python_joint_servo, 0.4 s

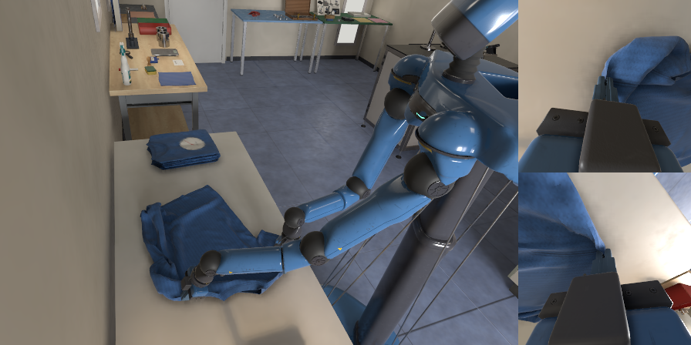R joints -44 6 86 13 -81 150, 361 118 23, -1 29 -96, -95 29 10, 2. L joints 11 30 48 4 -55 20, 678 317 20, 40 2 -92, 49 -85 19, 3. Torso joints 755. Base. Camera 409 926 1061, 9 -80 -60, -98 -19 10
right.servo_j([-0.760, 0.101, 1.508, 0.220, -1.420, 2.623])
right.gripper.move(0.002)
left.servo_j([0.187, 0.532, 0.832, 0.065, -0.957, 0.344])
left.gripper.move(0.003)
torso.move(0.755)
base.move(0.000, 0.000, 0.000)

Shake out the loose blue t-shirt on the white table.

right.servo_j([-0.762, 0.066, 1.639, 0.118, -1.494, 2.655])
right.gripper.move(0.001)
left.servo_j([0.169, 0.496, 0.951, 0.123, -1.000, 0.360])
left.gripper.move(0.000)
